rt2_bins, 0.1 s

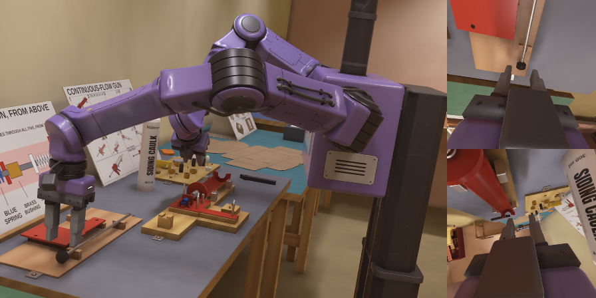R 428 -216 112, -5 -75 -66, 99 -12 7, 32. L 590 354 62, 0 0 -100, -98 19 0, 41. Base. Camera 227 1367 492, 7 -98 -21, -99 -10 12

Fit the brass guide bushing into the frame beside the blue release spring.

0 132 111 126 125 130 131 168 128 128 128 128 128 128 143 128 128 128
